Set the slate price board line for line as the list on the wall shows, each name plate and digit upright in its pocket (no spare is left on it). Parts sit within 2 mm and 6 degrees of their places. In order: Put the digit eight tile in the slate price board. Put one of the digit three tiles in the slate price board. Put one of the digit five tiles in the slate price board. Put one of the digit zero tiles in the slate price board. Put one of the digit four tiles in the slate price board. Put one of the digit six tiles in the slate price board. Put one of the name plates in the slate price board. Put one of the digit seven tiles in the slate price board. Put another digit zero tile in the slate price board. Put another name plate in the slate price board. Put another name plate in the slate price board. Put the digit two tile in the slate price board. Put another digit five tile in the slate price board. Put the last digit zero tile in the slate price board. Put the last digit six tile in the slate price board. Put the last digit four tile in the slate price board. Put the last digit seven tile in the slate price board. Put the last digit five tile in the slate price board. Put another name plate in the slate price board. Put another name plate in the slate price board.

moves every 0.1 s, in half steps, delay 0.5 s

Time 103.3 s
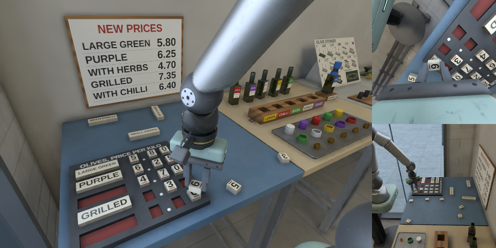C530 R507589335501600500412501548029e552462298

R489510495500514500500e491504516
R497512501500504500500
R501508503
R500502500
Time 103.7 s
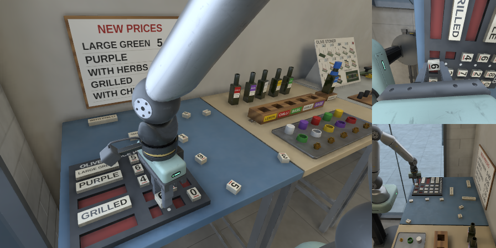C530 R491590327500600500449500586029e544464301

hold
R500500500
R500502500
R500508500
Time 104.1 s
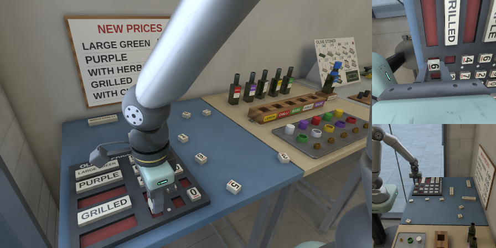C530 R489592327500600500454500589029e543464303

R500516500
R500520500
R500522500
R500516500
R500508500
hold
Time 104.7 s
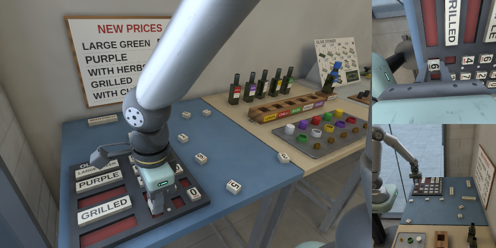C530 R489594327500600500454500589029e542465305

hold
R500500500500500500510
R500500500500500500507
hold
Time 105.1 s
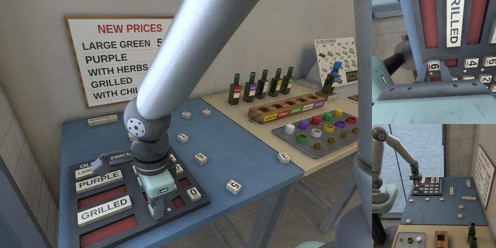C530 R489597327500600500454500589029e539466307

hold
R501498498
R500488500
R499474504
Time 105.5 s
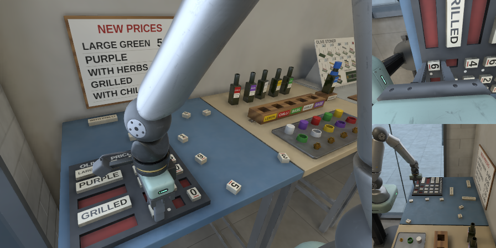C530 R489597327500600500454500589036e539466307

R504466527500496500500
R507468553500494500505
R513480584500490500500
R516492608500486500500
R516498618500486500500
